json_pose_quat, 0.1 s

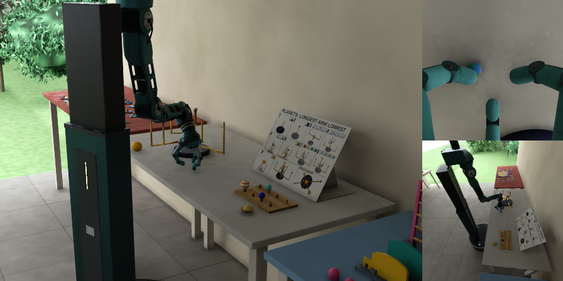R 381 14 15, 0 0 -100, 19 98 0, 45, tips 0 -30 136, 27 16 136, -27 16 137. Base. Camera -1252 -1479 769, 73 62 -28, 65 -76 0
{"arm": {"position": [0.381, 0.014, 0.015], "rotation": [0.001, -0.094, -0.996, 0.002], "gripper": 0.045, "thumb": [0.000, -0.030, 0.136], "index": [0.027, 0.016, 0.136], "middle": [-0.027, 0.016, 0.137]}, "base": [0.000, 0.000, 0.000]}

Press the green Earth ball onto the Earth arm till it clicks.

{"arm": {"position": [0.384, 0.012, 0.014], "rotation": [0.000, -0.094, -0.996, 0.001], "gripper": 0.046, "thumb": [0.000, -0.032, 0.137], "index": [0.028, 0.015, 0.136]}}
